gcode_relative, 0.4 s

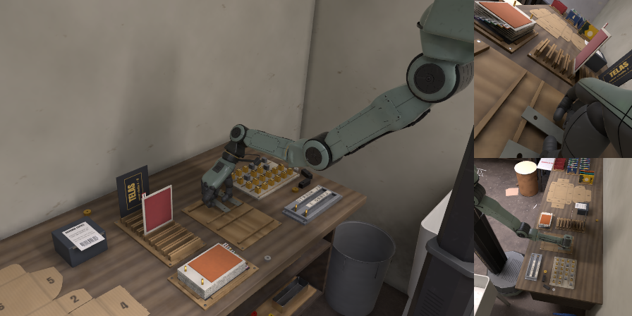R 643 231 9, 0 0 -100, -10 99 0, 17, tips 22 31 129, 23 81 130, 8 52 90, -13 48 79. Base. Camera -426 928 899, 71 -51 -48, -57 -82 3

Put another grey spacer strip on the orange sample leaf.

G91 G1 X-0.3 Y-0.4 Z-2.8 A-0.2 B-0.2 C-0.3 S17.2
